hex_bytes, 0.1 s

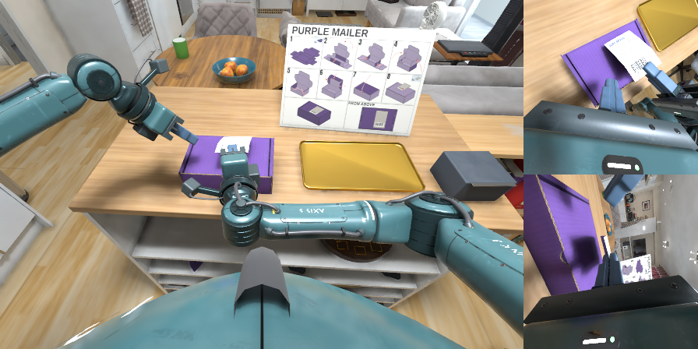R -66 374 400, -16 17 97, -2 -99 17, 0. L -159 354 421, 48 83 29, 67 -15 -72, 0. Base. Head 0 49. Camera 1367, 0 75 66, 100 0 0

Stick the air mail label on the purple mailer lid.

7F379F8288007C980AFFF8818048857F17FC817FFF800800800800800
